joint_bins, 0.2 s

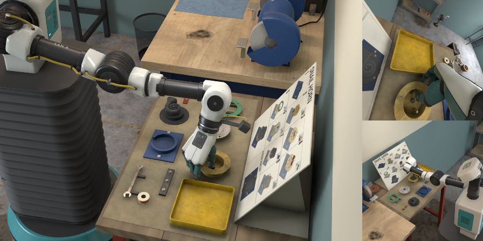R joints 75 3 20 -22 -101 115, 638 -335 29, 11 18 -98, -49 -84 -21, 20, tips 15 23 124, 15 71 125, 6 43 74, -10 40 66, -22 39 59. Torso joints 287. Base. Camera 734 -1254 1010, -13 75 -65, 98 17 0

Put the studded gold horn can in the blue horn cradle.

128 128 128 128 128 128 37 128 131 128 128 125 128 128 128 128 128 128 128 128 128 128 128 128 128 128
